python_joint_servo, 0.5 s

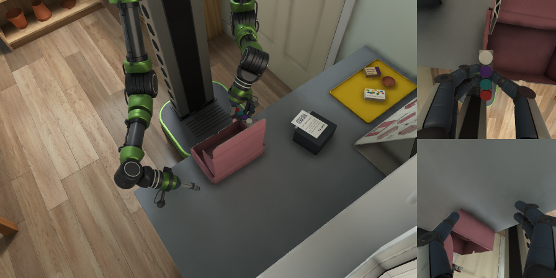R joints 35 21 73 56 -95 110, 549 -391 786, -2 35 -93, -70 -67 -24, 98, tips 0 -58 146, 12 57 147, -12 57 147. L joints -30 8 107 29 -87 125, 471 -59 851, 12 1 -99, 3 -100 -1, 13, tips 0 14 145, 12 -18 147, -12 -15 146. Torso joints 584. Base. Camera 1023 -474 1845, -47 22 -86, 55 83 -9
right.servo_j([0.611, 0.371, 1.278, 0.977, -1.660, 1.926])
right.gripper.move(0.098)
right.move_thumb(0.000, -0.058, 0.146)
right.move_index(0.012, 0.057, 0.147)
right.move_middle(-0.012, 0.057, 0.147)
left.servo_j([-0.531, 0.145, 1.875, 0.513, -1.525, 2.189])
left.gripper.move(0.013)
left.move_thumb(0.000, 0.014, 0.145)
left.move_index(0.012, -0.018, 0.147)
left.move_middle(-0.012, -0.015, 0.146)
torso.move(0.584)
base.move(0.000, 0.000, 0.000)

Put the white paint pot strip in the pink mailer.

right.servo_j([0.610, 0.369, 1.282, 0.977, -1.660, 1.928])
right.gripper.move(0.099)
right.move_thumb(0.000, -0.059, 0.146)
left.servo_j([-0.714, 0.394, 1.425, 0.443, -1.252, 2.194])
left.gripper.move(0.001)
left.move_thumb(0.000, 0.006, 0.142)
left.move_index(0.012, -0.010, 0.144)
left.move_middle(-0.012, -0.010, 0.144)
